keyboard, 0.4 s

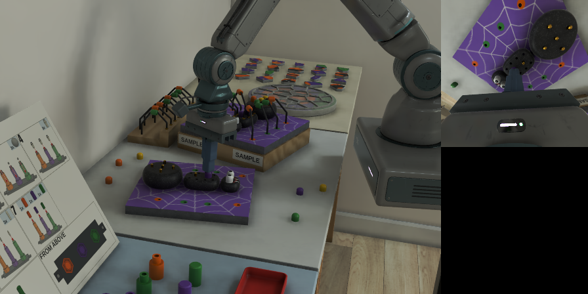R 0 548 1287, -1 100 0, -72 -1 69, 0. Base. Camera 1419, 2 36 93, 100 -5 0

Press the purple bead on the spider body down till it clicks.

> d4 r28
